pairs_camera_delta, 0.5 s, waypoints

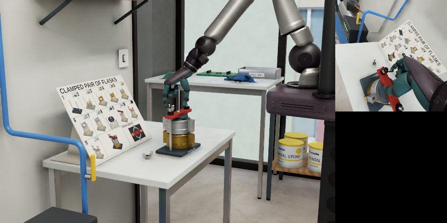R 30 -29 1571, 1 98 21, -99 4 -13, 33, tips 15 16 124, 15 83 126, 6 44 74, -10 40 66, -22 39 59. Camera 482, 0 -98 -20

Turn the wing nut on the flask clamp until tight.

position x=+35 y=+3 z=-11 rotation rx=+0.1 ry=-3.5 rz=-0.3 grip=-2 thumb thumb_x=+0 thumb_y=+0 thumb_z=+0 index index_x=-1 index_y=-6 index_z=-1 middle middle_x=+0 middle_y=+0 middle_z=+0 ring ring_x=+0 ring_y=-1 ring_z=+0 little little_x=+0 little_y=-1 little_z=+0
